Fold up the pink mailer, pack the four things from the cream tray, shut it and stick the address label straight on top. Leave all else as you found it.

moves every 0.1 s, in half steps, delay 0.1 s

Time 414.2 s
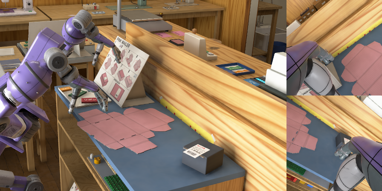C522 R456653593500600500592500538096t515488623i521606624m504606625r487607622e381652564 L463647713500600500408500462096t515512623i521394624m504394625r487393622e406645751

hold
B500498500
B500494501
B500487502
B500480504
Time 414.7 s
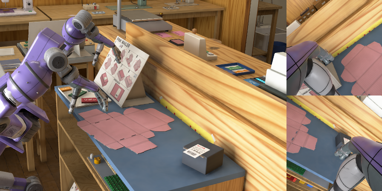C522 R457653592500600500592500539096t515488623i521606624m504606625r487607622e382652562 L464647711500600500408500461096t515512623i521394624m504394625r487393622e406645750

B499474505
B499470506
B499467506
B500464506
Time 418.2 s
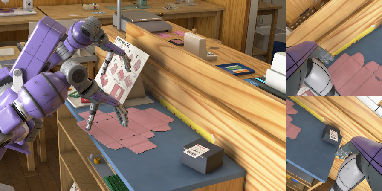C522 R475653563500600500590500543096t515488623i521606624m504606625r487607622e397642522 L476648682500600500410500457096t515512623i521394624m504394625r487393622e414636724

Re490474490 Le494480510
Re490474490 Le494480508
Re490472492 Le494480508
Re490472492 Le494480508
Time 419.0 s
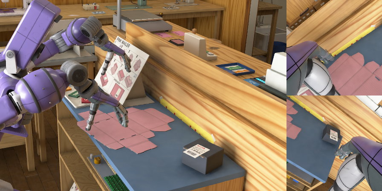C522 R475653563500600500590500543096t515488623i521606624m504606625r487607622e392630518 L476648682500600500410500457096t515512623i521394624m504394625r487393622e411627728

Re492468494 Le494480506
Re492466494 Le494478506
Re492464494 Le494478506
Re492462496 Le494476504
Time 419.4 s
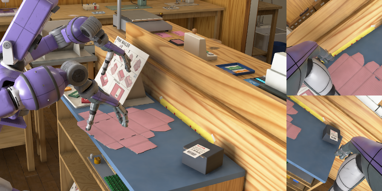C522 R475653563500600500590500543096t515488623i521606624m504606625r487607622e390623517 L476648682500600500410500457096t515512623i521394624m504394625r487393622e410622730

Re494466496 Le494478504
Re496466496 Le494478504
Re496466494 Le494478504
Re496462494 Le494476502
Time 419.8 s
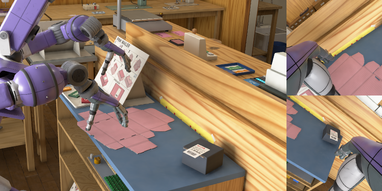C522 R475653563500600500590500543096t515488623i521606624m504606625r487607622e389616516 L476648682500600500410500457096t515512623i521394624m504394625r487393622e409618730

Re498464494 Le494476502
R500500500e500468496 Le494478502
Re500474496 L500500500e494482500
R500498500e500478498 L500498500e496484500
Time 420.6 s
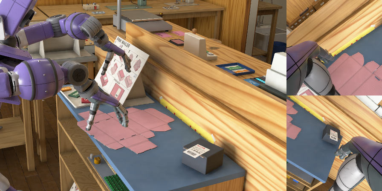C522 R475653563500600500590500543096t515488623i521606624m504606625r487607622e389605514 L476648682500600500410500457096t515512623i521394624m504394625r487393622e407611731

Re500490498 Le498492500
hold
hold
hold
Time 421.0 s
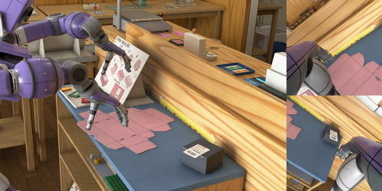C522 R475653563500600500590500543096t515488623i521606624m504606625r487607622e389604514 L476648682500600500410500457096t515512623i521394624m504394625r487393622e407610731

hold
E503501
E521509
E551521
E585536
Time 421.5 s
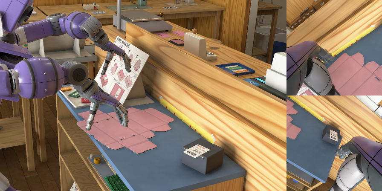C522 R475653563500600500590500543096t515488623i521606624m504606625r487607622e389604514 L476648682500600500410500457096t515512623i521394624m504394625r487393622e407610731

E609546
E616549
E605544
E575531
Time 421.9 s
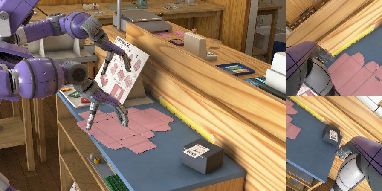C522 R475653563500600500590500543096t515488623i521606624m504606625r487607622e389604514 L476648682500600500410500457096t515512623i521394624m504394625r487393622e407610731

hold
hold
hold
hold
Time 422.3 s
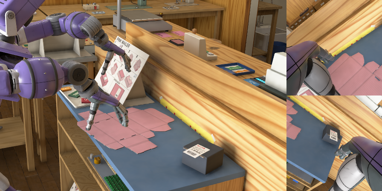C522 R475653563500600500590500543096t515488623i521606624m504606625r487607622e389604514 L476648682500600500410500457096t515512623i521394624m504394625r487393622e407610731

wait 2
Rt504500500i500503499m500499500r500499500
Rt520511501i502508497m500485501r500490501
Rt520521502m500483501r499483503
Rt515537502i503507497m499486502r497483502
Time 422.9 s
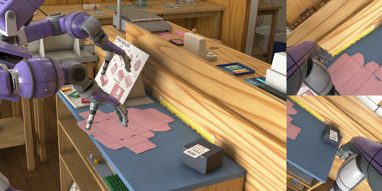C522 R475653563500600500590500543096t527493624i522610622m504598626r487601622e389604514 L476647682500600500410500457096t515512623i521394624m504394625r487393622e407610731

Rt509539498i502507497m499483499r497483501
Rt505542491i501507497m500483498r499483499
Rt504540485i500507496m501483497r501483498
Rt501536479i500506496m501484495r502484497
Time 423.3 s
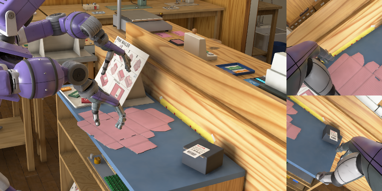C522 R475653563500600500590500543041t540542621i524618619m503576625r485578624e389604514 L476647682500600500410500457096t515512623i521394624m504394625r487393622e407610731

Rt498530477i501507495m501485494r502484496
Rt497521480i501508495m501485494r502485495
Rt498511487i501510492m501486492r502485494
Ri501509493m500487492r502486493
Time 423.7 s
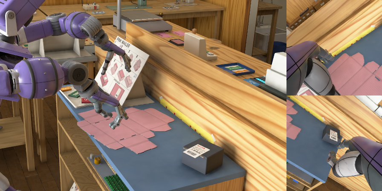C522 R475653563500600500590500543000t538578595i525627612m505557618r487558618e389604514 L476647682500600500410500457096t515512623i521394624m504394625r487393622e407610731

Rt505501496i501507493m500488491r502487492
R501504506t506501497i501509491m500489490r501487491 L496504505
R512522537498498503500t504501498i501508491m500489489r501488490 L486522525502504504500
R524542574494494508500t504501498i501507492m500490489r501489490 L473544548503506510500
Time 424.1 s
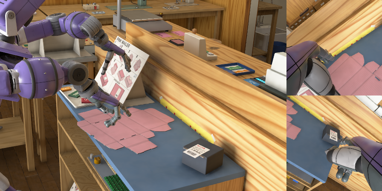C522 R475654563500600500590500543000t543581589i526638602m505542606r490540608e392604514 L476648683500600500410500457096t515512623i521394624m504394625r487393622e405610732

R531552597494492511500m500491489r502490489 L465560561501508511500
R533554601494492511500t500499500m501492488r502491489 L464560563501508511500
R531554597493492509500m501494489r501492488 L464558563503508510500e449522539
R530554595493492509500t498499501m500497491r501495490 L463558560504508511500
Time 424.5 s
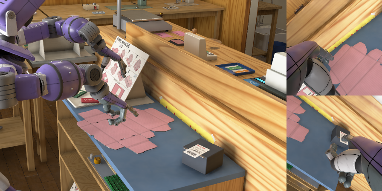C522 R481664582492600495587509548000t545581588i527643596m505530591r492527594e418611517 L469659695493600502408494462096t515512623i521394624m504394625r487393622e396617741

R530554595494492508500t498499501m500499493r500498492 L463558560503510512500
R531554597495492509500t498500501m500501494r500500494 L465560561501510511500
R532552596494494508500t498500501m500501495r500501495 L466556560503508510500
R529554596493494509500t498500501m500502496r500501495e590564583 L463558560503508510500
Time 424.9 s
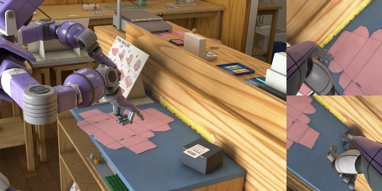C522 R487675602485598491584517552000t543581589i527643596m506529582r492524583e440626530 L461671708485599505406487469096t515512623i521394624m504394625r487393622e385622747

R529554596493492509500m500502496r500501495 L463558560503508512500
R531552597494492508500m500502496r500501495 L465558561503508512500
R529554596494492508500m500502496r500501495 L465560561503508510500e458514515
R529554593494492508500m500502496r500502495 L466560560503508510500e459512514
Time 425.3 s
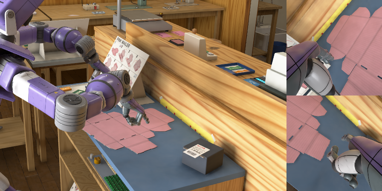C522 R493687621479597485580526555000t541581590i527643596m506531576r492526577e455638549 L454684720477597508406480474096t515512623i521394624m504394625r487393622e376625751

R530560592495492509500m500503496r500502496 L467564555503508510500e464516510
R527566582497494508500m500503496r499502496 L473570545501506508500e474520505
R519586560496496505500m500503496r499502496 L481582531501504506500
R511592534m500503496r499502496 L491582515
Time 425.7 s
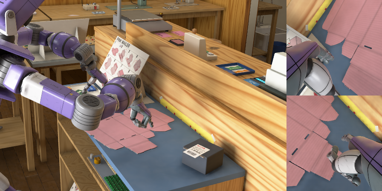C522 R499699639473594480575534557000t541581590i527643596m506535571r491528571e462646568 L447697731472595511406475478096t515512623i521394624m504394625r487393622e371630752

R504566511500498500500m500503497r500503496 L496554505
R502524501r500503496 L500518500
Rr500503497 L500500500501500498500
Rr500503497
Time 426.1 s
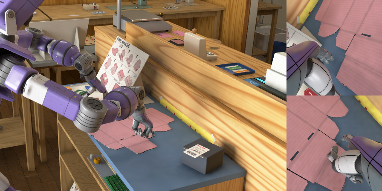C522 R500710642473594479574535558000t541581590i527643596m506538567r491532565e461649571 L446707732471595511406474479096t515512623i521394624m504394625r487393622e371633752

Rr500503497 L500500500
R501502498
R501510498 L501508498
R500520500 L500518500
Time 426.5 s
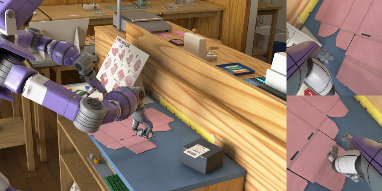C522 R500711642473594479574534558000t541581590i527643596m506538567r491535562e461649571 L447707732472595511406475478096t515512623i521394624m504394625r487393622e371633751

R500524500 L500526500
R500522500 L500524500
R500514500 L500514500
Ri500500501
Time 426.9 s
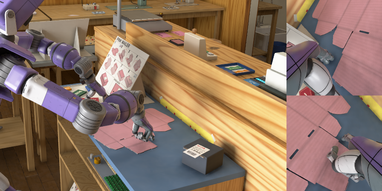C522 R500715642473594479574534558000t541581590i527644596m506538567r491535562e460651572 L446711732472595511406475478096t515512623i521394624m504394625r487393622e371635751

Ri500498504 L500502500
Ri499496505
hold
Ri500496504
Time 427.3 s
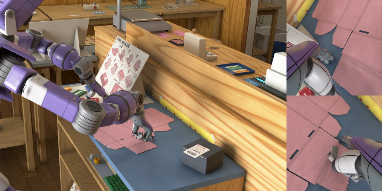C522 R500715642474595480574533558000t541581590i526643598m506538567r491535562e460651571 L446711732472595511406475478096t515512623i521394624m504394625r487393622e371635751

R498508499i501497503 L500504500
R498512499i501498502 L500508500
Ri501499501
R498512499i501499501 L500508500
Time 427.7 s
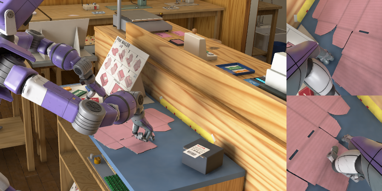C522 R500715642475595481575532559000t541581590i527644597m506538567r491535562e460651571 L447712732473595512405476478096t515512623i521394624m504394625r487393622e371635751

Ri501498501
hold
R498508499i502498503 Lm501498501
R492506494i501497504 L491504495
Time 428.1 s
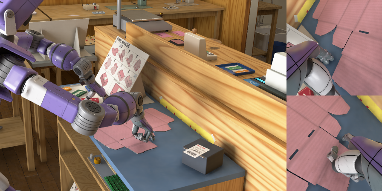C522 R500715642475595481575532559000t541581590i527644595m506538567r491535562e460652571 L447712732473596512405476478096t515512623i521395624m503395625r487393622e371636751

R480502487i501495506 L475502486
R465500480i501495506e497492475 L468500483
R452500473496506505500 L473502489499506504500m502502500
R446502471496510505500i500495506 L482502494499510504500m502503500e491490505
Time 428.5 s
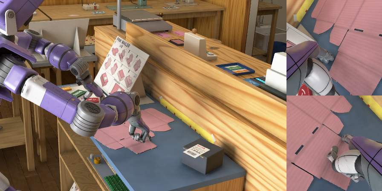C522 R494715639474595481575532557000t541581590i528644597m506538567r491535562e459651565 L442711730473595512405476480096t515512623i521394624m504391625r487393622e368635752

R445504473498512503500i499495506 L485502496498512503500
R445506473498512503500i498496505 L487502497499514502500m501503500
R445504473498514503500i497496505 L487502497499514502500
R444504474496514505500i497499501 L488502496499512502500m500502501
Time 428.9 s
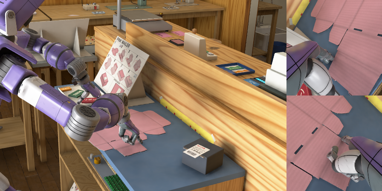C522 R484715634473595484580532551000t541581590i527643598m506538567r491535562e455651558 L439712729474595514404475489096t515512623i521394624m505393625r487393622e365634753

R442504473496514505500i498505494 L489502494499512502500
R442506473496512505500i500505494 L488502493502512501500
R444506474498512503500i502504494 L488502493502512501500
R456502481498510503500i505504494e491494483 L489502494499510502500
